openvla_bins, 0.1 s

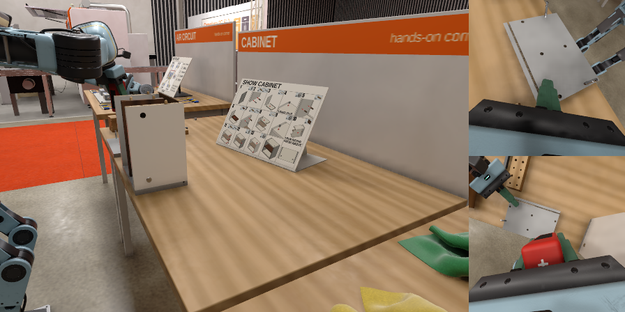R -405 -201 1072, 17 79 59, 86 17 -49, 42. L -423 -95 1309, -8 92 -39, -99 -4 12, 0. Base. Camera 1139, 1 -94 -33

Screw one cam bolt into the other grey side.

128 131 129 128 128 128 74 128 128 128 128 128 128 0 128 128 128
